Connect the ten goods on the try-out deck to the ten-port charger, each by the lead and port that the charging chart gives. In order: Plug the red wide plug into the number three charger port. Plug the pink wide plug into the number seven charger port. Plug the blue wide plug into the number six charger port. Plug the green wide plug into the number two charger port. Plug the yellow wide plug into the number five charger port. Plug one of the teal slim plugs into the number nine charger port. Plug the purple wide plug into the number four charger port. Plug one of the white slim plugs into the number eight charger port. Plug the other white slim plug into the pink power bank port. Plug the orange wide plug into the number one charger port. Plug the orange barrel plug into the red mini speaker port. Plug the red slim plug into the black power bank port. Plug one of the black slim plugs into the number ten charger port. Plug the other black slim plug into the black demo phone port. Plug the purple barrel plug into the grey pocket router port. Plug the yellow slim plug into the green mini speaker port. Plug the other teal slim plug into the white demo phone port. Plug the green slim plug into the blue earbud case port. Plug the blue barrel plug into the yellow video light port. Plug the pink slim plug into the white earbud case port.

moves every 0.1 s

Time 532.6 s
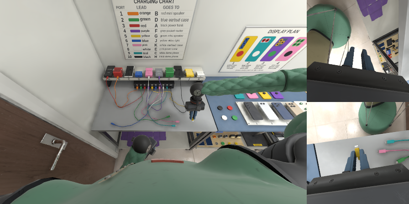C554 R563668334502592460400500497011e669562322 L497687288522597508563480575021e428676179 E491554

R444484493500539501500e490505512
R445484498501540501500e491503512
R449485503500540500500
R456483510500540500500
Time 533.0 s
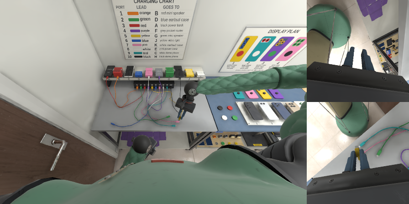C554 R541661333480592466415500552011e665563327 L498687287522597508563480575021e429676179 E491554

R463481517501540501500
R473479522501541501500
R482479524500540500500e504496496
R489480525500540500500e505495494
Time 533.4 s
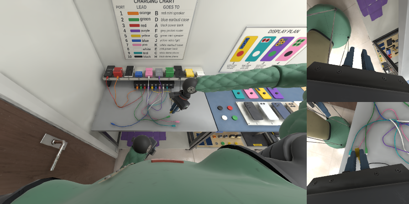C554 R529653342464592483458500591011e665563327 L498687287522597508563480575021e429676179 E491554

R492480527501540500500e506495494
R494481527501540500500
R496482528500539500500
R498485531500539500500
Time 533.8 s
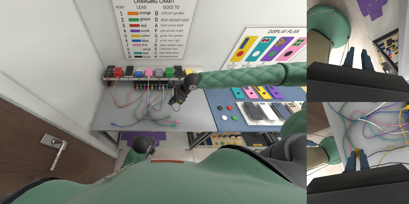C554 R527646354461592506515500599011e666562326 L498687288522597508563480575021e429676179 E491554

R500488533500540499500
R503493534500540499500e492504510
R505496536501540499500e491505512
R506498536501539500500e488508513
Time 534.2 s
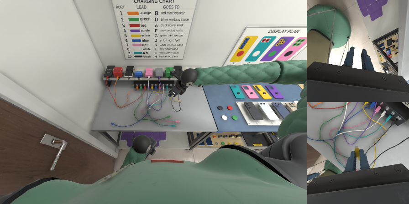C554 R528642369471592526568500574011e663564330 L498687288522597508563480575021e429676179 E491554

R507500537500540500500e485509516
R508504542500539500500e481510519
R507506548500537499500e478512522
R505510553500531499500e477510523
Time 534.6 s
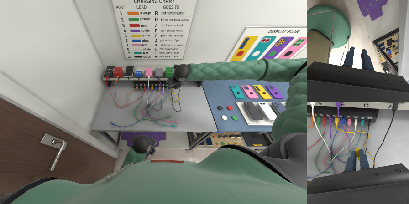C554 R531644388490592537597500525011e655568338 L498687287522597508563480575021e429676179 E491554

R504513556500524499500e477509522
R503513555501515500500e478507519
R501511548501507500500
R500507537501503500500
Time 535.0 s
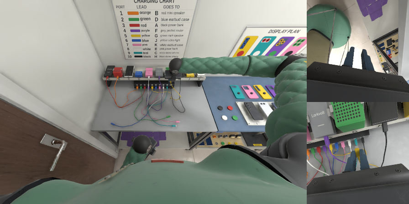C555 R533650411500592538600500501011e647571345 L498687287522597508563480575021e429676178 E491554

R500504524
R499501512
hold
R499498499
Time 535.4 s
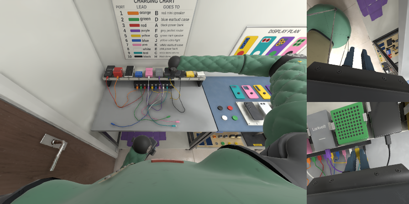C555 R533652418500592539600500500011e644572347 L498687287522597508563480575021e429676178 E491554

hold
hold
R499499503
R499498507499499500500
R499498508
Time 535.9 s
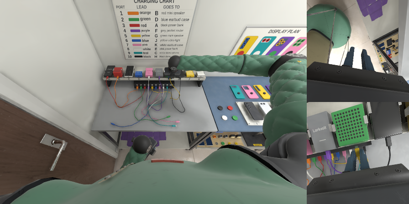C555 R533652419500593538600500500011e644572348 L498687287522597508563480575021e429676178 E491554

R499498507
R499499506
R500499507
R499499508
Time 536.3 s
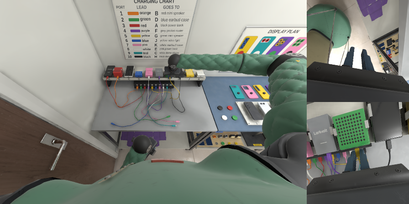C554 R532652422500593536600500501011e643572349 L498687288522597508563480575021e429676179 E491554

R499499509
hold
hold
R500499502e499498501
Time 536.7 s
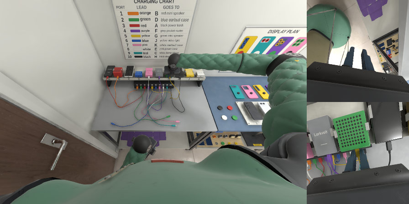C554 R532652423500593536600500501011e642572350 L498687288522597508563480575021e429676180 E491554

R500499499
hold
hold
R499499499
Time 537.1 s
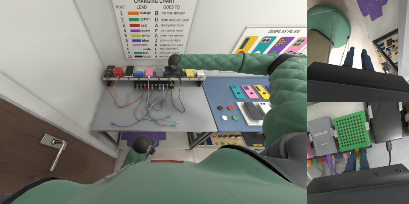C555 R533652422500593537600500501011e643572348 L498687287522597508563480575021e429676179 E491554

hold
R499499499500500500510
hold
hold
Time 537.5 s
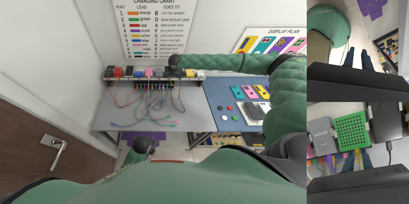C555 R533652422500593537600500501021e643572348 L498687287522597508563480575021e429676178 E491554

hold
R499496496
R499488485
R499482472501501500500
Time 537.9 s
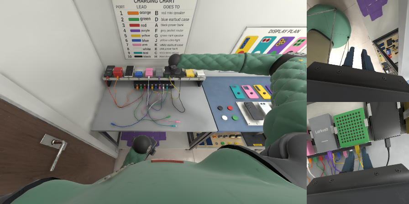C555 R533649418500593538600500501021e644571347 L498687287522597508563480575021e429676178 E491554

R499485458501506500500
R500494446500513500507e507503493
R499505441500518500500e502508496
R499512441500522499500e497515499
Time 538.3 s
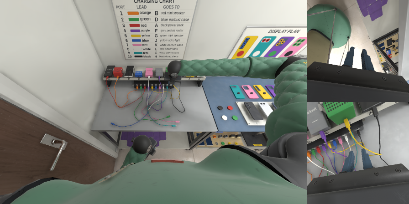C554 R533648396507592538598501481028e648572345 L498687287522597508563480575021e429676179 E491554

R499516442500525499500e493521501
R499517442500527499500e490524502
R499517442500529499500e488526503
R499517441500530499500e486530502
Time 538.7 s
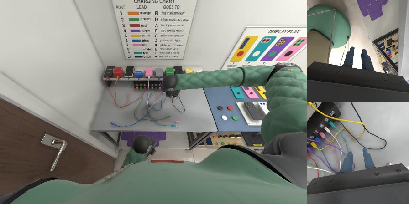C555 R533656372522592532583500444028e644581345 L498687287522597508563480575021e429676179 E491554

R499518441501530499500e486532501
R499518442501529499500e486533499
R499517444500527499500e488533496
R499518442500526499500e489535493
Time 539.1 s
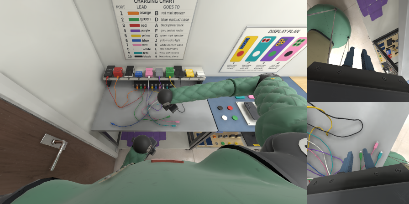C555 R533663348534592521553500415028e639595344 L498687287522597508563480575021e429676179 E491554

R499518445500523499500e491533491
R499520449500520499500
R500520463500514500500e497531483
R499521475500510500500e501536475
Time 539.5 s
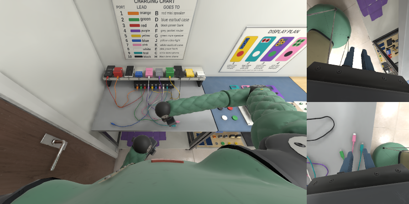C554 R533672330539591512530500405028e636610339 L498687287522597508563480575021e429676179 E491554

R500514488e502527479
hold
R499499499500500500500
hold
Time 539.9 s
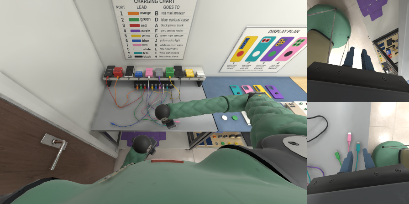C554 R533675328539591511527500404028e636617334 L498687288522597508563480575021e429676179 E491554

R499500499500500500496
R503506501500504500500e505510487
R508514502500509500500e509522473
R508519501500509500500e508524471
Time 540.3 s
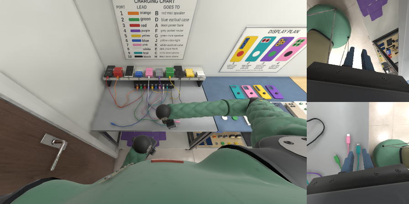C554 R536679329540592507519500402024e638621328 L498687287522597508563480575021e429676179 E491554

R505518500500506500500e504518479
R501514500501503499500e501510489
R499511500
R499505499500500500500
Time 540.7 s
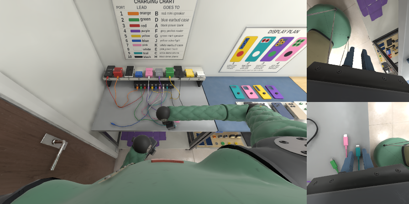C554 R536686329541591506515500401024e638627322 L498687288522597508563480575021e429676179 E491554

R499501499
hold
R500499499501500500475
hold
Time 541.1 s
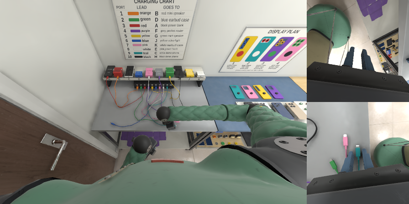C554 R536686329540591506515500401024e639627322 L498687288522597508563480575021e429676179 E491554

R499499499500500500500
hold
hold
hold
R497480500500499500500
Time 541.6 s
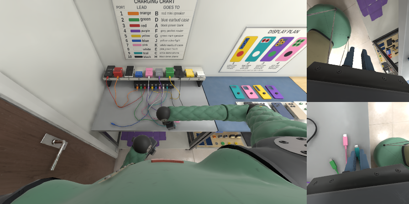C554 R536686329540591506515500401011e639627322 L498687288522597508563480575021e429676179 E491554

R494464501500497501500e497487516
R483462503500492501500e487477534
R473466504500488499500e473471549
R464468503500485499500e462468555
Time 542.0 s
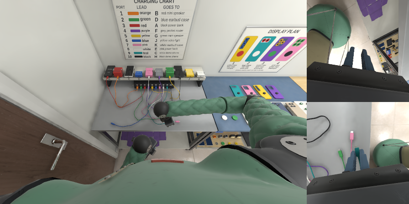C554 R529672331539592511525500403011e632619335 L498687288522597508563480575021e429676179 E491554

R456470504500480499500e454472553
R448471506500475500500e447476549
R444475509499473500500e445481541
R443478512500472500500e446482535
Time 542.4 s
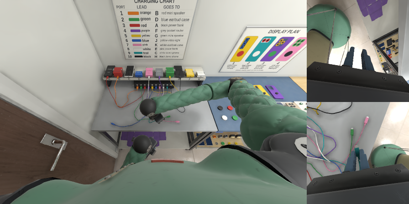C555 R509660333534591523557500417011e611609355 L498687287522597508563480575021e430676179 E491554

R442481515500472500500e449481531
R442484518500471500500e453479527
R444484522500470501500e459474523
R447484528500470501500e468469521
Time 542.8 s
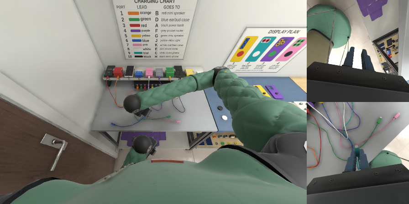C555 R485654341522591535586499448011e590600367 L499687287522597508563480575021e430676179 E491554

R450484535500468501500e478464519
R455484541499466501500e487462515
R460485546499466501500e496465511
R463487548500470501500e500470509
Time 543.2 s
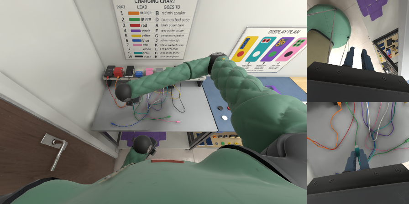C555 R466647358503592540600499494011e583585374 L499687287522597508563480575021e430676179 E491554

R467490551500480501500e494480506
R469494554500490501500e489487505
R474500555500500501500e485494504
R478505557500506501500e482499503
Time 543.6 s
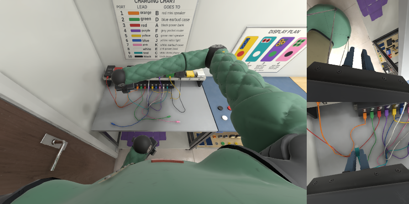C555 R452645380496592539599499512011e577577376 L499687287522597508563480575021e430676179 E491554

R483510560500508501500
R489513559501508500500
R494513553501506500500e485506500
R498511548501504501500e490504500
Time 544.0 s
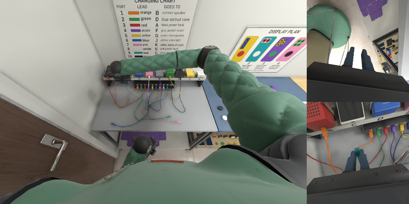C555 R446651405500592539600499502011e570579376 L499687287522597508563480575021e430676178 E491554

R501508537e493503500
R502506526
R502502513
hold
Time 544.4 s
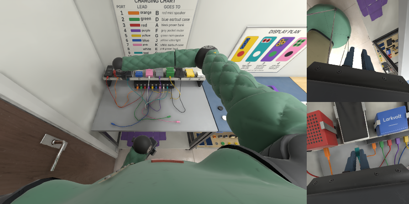C555 R446653417500592540600500501011e568579376 L499687287522597508563480575021e430676178 E491554

hold
hold
hold
hold
R501499500
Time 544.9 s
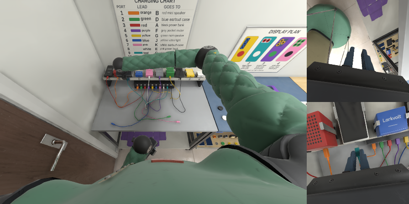C555 R446654417500592540600500501011e569580376 L499687287522597508563480575021e430676178 E491554

hold
hold
hold
R501497501
R501497503
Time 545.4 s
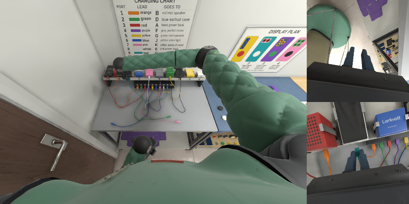C555 R447653418500592540600500501011e569579376 L499687287522597508563480575021e430676178 E491554

R501497503
R500498503
R500499505
R500499505
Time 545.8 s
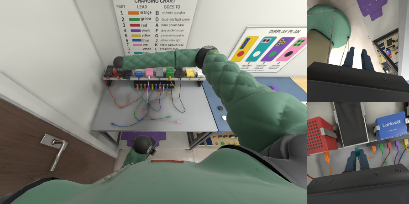C555 R447653419500592539600500501011e569579376 L499687287522597508563480575021e430676178 E491554

R501498504
R501498503500501500500
hold
R501499503501500500500
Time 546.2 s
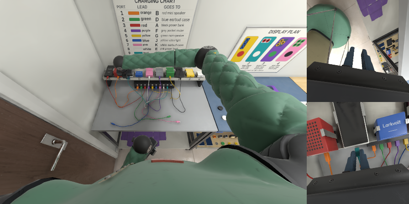C555 R447653420500592538600500500011e568580377 L499687287522597508563480575021e430676179 E491554

hold
hold
R501499504
R501499506
R501499508
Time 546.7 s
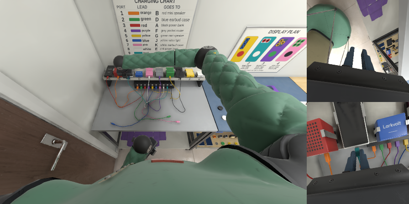C554 R446653421500593538600500500011e568580377 L499687287522597508563480575021e430676179 E491554

R501499509
R501499507
hold
R501499503
R501499500
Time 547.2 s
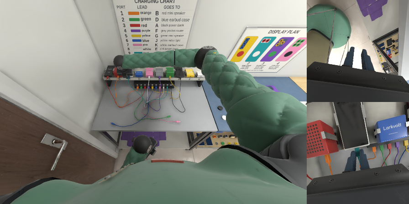C554 R446653422500593538600500500011e568580377 L499687287522597508563480575021e430676179 E491554

R501499499
hold
R501498499
hold
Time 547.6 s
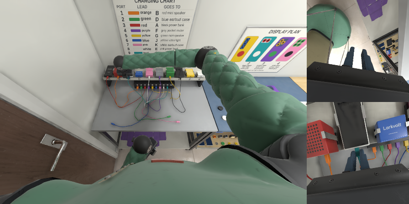C555 R447653421500592539600500500011e569580376 L499687287522597508563480575021e430676178 E491554

R501498499500500500510
hold
hold
hold
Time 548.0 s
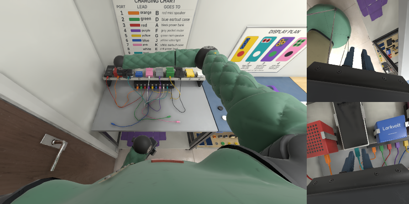C555 R447653421500592539600500500021e569580376 L499687287522597508563480575021e430676178 E491554

R500497496
R500489485e500495501
R500481471500501500500e502491502
R504485455500506500500
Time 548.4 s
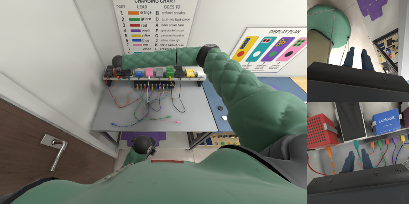C555 R447648413500592539600500499021e570577377 L499687287522597508563480575021e430676178 E491554

R510497444500511499500
R524506448500515499500e513515495
R538511454500518500500e523516493
R548513460500521500500e530517491
